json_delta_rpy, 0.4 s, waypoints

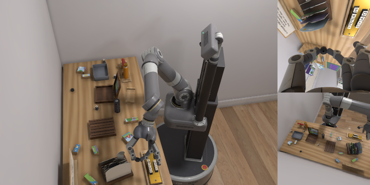R 272 619 214, 17 51 -84, -93 -20 -31, 20, tips 0 -24 176, 30 100 173, 0 20 178, -30 101 173. Base. Camera 175 1389 1433, 9 -70 -71, -99 -14 1

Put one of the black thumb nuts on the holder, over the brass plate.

{"arm": {"position": {"x": -73.2, "y": 15.4, "z": -31.6}, "rotation": {"roll": -21.1, "pitch": 7.0, "yaw": 3.9}, "grip": 0.04, "thumb": {"thumb_x": 0.0, "thumb_y": 4.7, "thumb_z": -1.6}, "index": {"index_x": 0.0, "index_y": 0.1, "index_z": -0.1}, "middle": {"middle_x": 0.0, "middle_y": -7.9, "middle_z": -3.1}, "ring": {"ring_x": 0.0, "ring_y": 0.1, "ring_z": -0.1}}}
